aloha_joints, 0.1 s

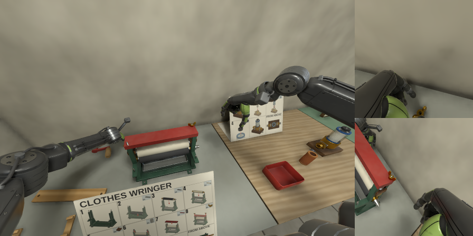R joints 117 84 -103 116 94 -64 8, 435 -339 336, 1 1 -100, 91 42 1, 47, tips 15 4 125, 15 89 125, 7 43 74, -10 40 66, -21 39 60. L joints 78 19 -113 54 49 -43 114, 695 176 60, 22 -27 -94, -76 -65 1, 22, tips 15 -21 124, 15 -73 125, 6 -43 74, -10 -40 66, -21 -39 59. Torso joints 473. Base. Head -14 40. Camera 106 -23 670, 75 -19 -64, -25 -97 0
[1.360, 0.332, -1.972, 0.935, 0.855, -0.759, 1.981, 0.23, 0.015, -0.021, 0.124, 0.015, -0.073, 0.125, 0.006, -0.043, 0.074, -0.010, -0.040, 0.066, -0.021, -0.039, 0.059, 2.044, 1.463, -1.791, 2.016, 1.641, -1.123, 0.143, 0.49, 0.015, 0.004, 0.125, 0.015, 0.089, 0.125, 0.007, 0.043, 0.074, -0.010, 0.040, 0.066, -0.021, 0.039, 0.060, 0.473, 0.000, 0.000, 0.000, -0.250, 0.690]

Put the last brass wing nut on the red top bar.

[1.311, 0.300, -1.964, 0.859, 0.846, -0.728, 1.975, 0.23, 0.015, -0.021, 0.124, 0.015, -0.073, 0.125, 0.006, -0.043, 0.074, -0.010, -0.040, 0.065, -0.021, -0.039, 0.059, 2.044, 1.463, -1.791, 2.016, 1.641, -1.123, 0.143, 0.49, 0.015, 0.004, 0.125, 0.015, 0.089, 0.125, 0.007, 0.043, 0.074, -0.010, 0.040, 0.066, -0.021, 0.039, 0.060, 0.473, 0.000, 0.000, 0.000, -0.250, 0.690]
